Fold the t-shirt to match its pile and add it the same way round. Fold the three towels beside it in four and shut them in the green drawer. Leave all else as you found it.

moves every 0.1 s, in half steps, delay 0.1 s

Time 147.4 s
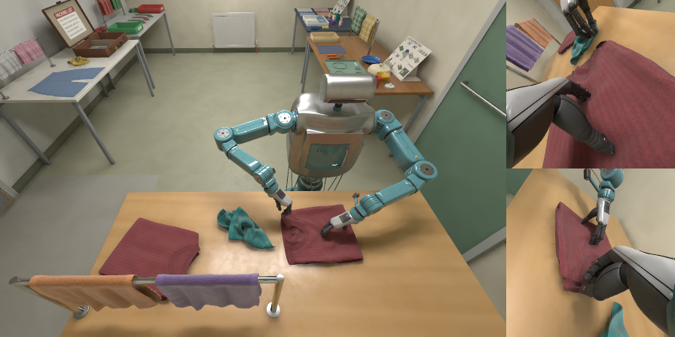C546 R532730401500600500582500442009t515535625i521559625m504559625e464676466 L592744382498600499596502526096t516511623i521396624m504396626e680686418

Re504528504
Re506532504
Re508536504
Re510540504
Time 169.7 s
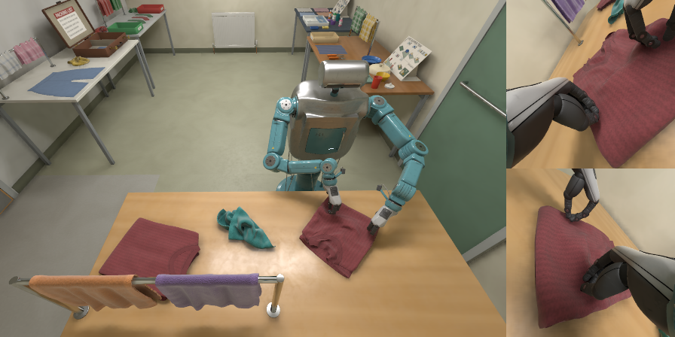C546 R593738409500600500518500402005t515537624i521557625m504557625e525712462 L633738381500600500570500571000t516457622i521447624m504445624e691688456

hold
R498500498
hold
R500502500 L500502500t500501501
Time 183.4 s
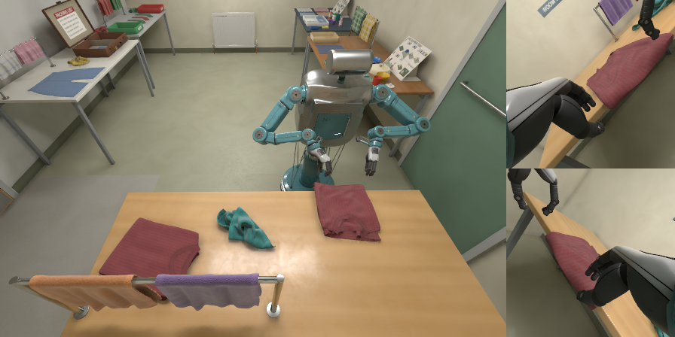C546 R596735467516593467543463417035t515522625i521572626m504572625e510717526 L656735468492593464520537591037t515479624i521427625m504427625e737702525

R490514506476508490500t500496500i500504500m500504500 L488516502474502506500t500503500
R490516504474508490500t500499500i500501500m500501500 L486516502474502506500t500503500i500497500m500497500
R490516504474508490500t500495500i500504500m500504500 L486516502474502506500t500503500i500497500m500497500
R488516502476506490500t500499500i500501500m500501500 L486516500474504506500t500503500
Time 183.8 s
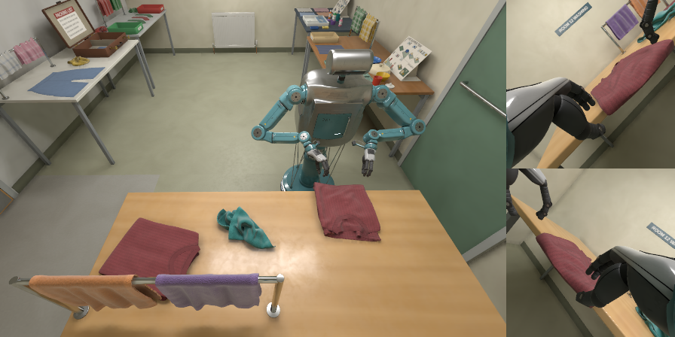C546 R594737467521584450534446423041t515519625i521575626m504575625e509721539 L653738468487584447519554582043t515482624i521424625m504424625e736707531

R490516502476506488500t500495500i500504500m500504500 L486516500474504506500t500503500i500497500m500498500e490520516
R490518502474508488500t500499500i500501500m500501500e513518556 L486516500474502508500t500503500m500498500e486522514
R488518500474508490500t500496500i500504500m500504500e520520554 L484518500474500508500i500498500m500498500e482528514
R488520496474508492500t500499500i500501500m500501500 L484520498474500506500t500502500i500498500m500498500
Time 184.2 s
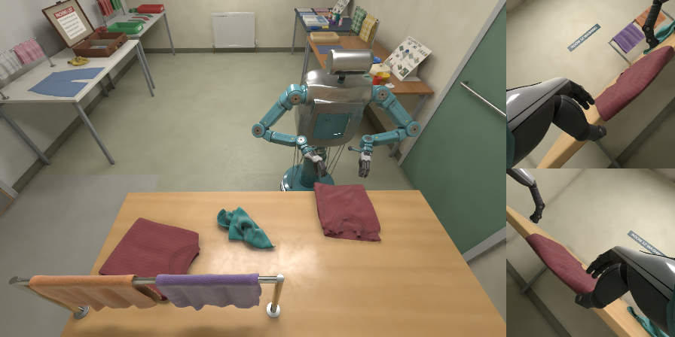C546 R592740467525571434525430433047t515516625i521578626m504578625e510725551 L650741467482572433518570569049t515485624i521421625m504421625e734712535

R486524492474508494500t500496500i500504500m500503500 L482522494474500506500t500502500i500498500m500498500
R488526490474506494500t500498500i500502500 L480524490474500508500t500503500i500498500m500498500
R490524486474506492500t501496500i500503500m500503500 L480522488474500508500i500498500m500498500
R494518484474506492500t501498500 L480516486474500506500i500498500m500498500
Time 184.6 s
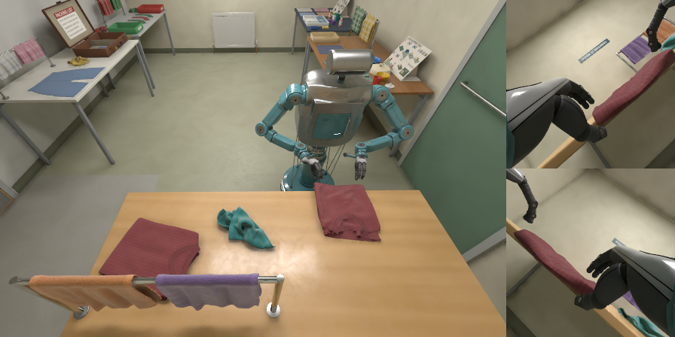C546 R589746465525554420517416448053t515513625i521581626m504581625e518730562 L645746465478554419513584552055t515488624i521419625m504419625e726721537

R500510478480504494500t500498500i500502500m500502500 L482510480480500504500
R504504472488502496500 L484506472488500504500
R508502462494502498500 L486502462
R510500456 L488500456
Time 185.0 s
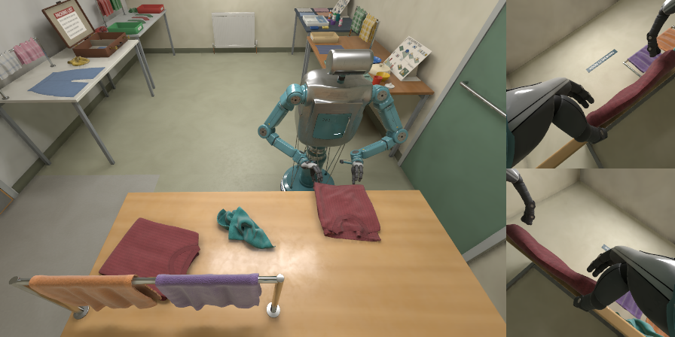C546 R589747461524543413512410459057t515511625i521583626m504583625e520732558 L642747461477543413511590541057t515489624i521417625m504417625e721724535

R510500460 L492500460
R508500470 L494500468
R506500484 L498500482
R502498494
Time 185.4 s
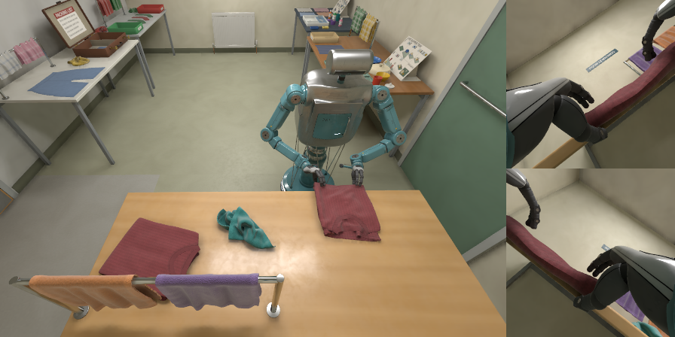C546 R591748452524542413511409459057t515511625i521583626m504583625e524734552 L640747453477542412510591541057t515489624i521417625m504417625e717725531

hold
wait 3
Rt500502500i500497500m500497500 Lt500499500i500501500
Rt500504500m501498500 Lt501495500i500504500m500501500
Rt500500499i500500499m500499500 Lt500498500i500503500m500503500
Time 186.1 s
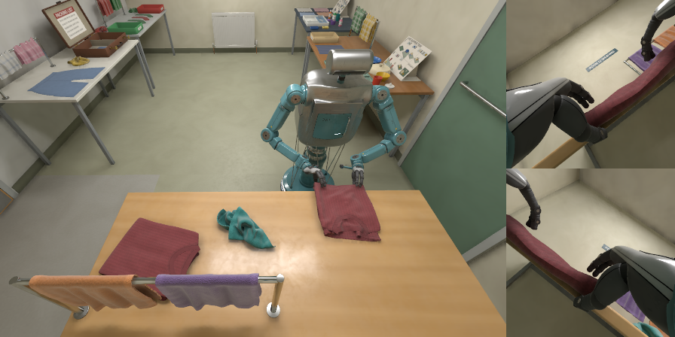C546 R591747452524542413512409459055t515511625i521582626m504582625e525734551 L640747452477543413511590541057t515489624i521417625m504417625e717725531

Rt500502500i500498500m500499500 Lt500495500i500503500m500502500
Rt500508499i500494499m500496499 Lt500501500i500501500m500500501
Rt500503500i500497500m500496500 Lt501500500m500500501
Rt500505500i500497500m500497500 Lt500493499i500505500m500503500
